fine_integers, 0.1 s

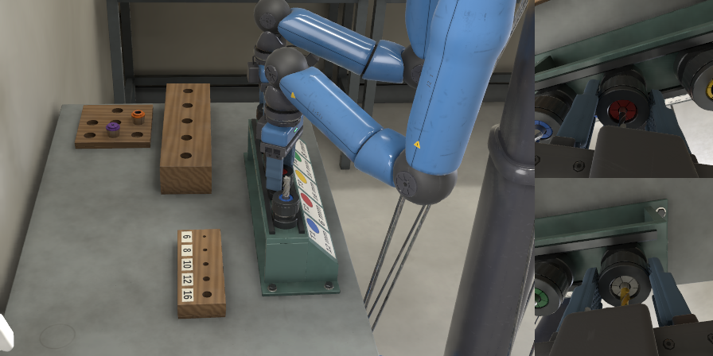R 357 -277 157, 0 0 -100, 18 -98 0, 49. L 323 -25 155, 0 0 -100, -33 -94 0, 49. Base. Camera 322 1205 947, 2 -84 -54, -100 -4 4
35706,-27725,15659,31247,2862,54,4927,32281,-2531,15518,-30959,5288,-51,4929,0,0,0

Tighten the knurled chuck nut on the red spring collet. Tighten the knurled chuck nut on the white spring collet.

35705,-27666,15608,31268,2835,51,3938,32293,-2539,15493,-30961,5282,-49,4014,-5,-5,-1
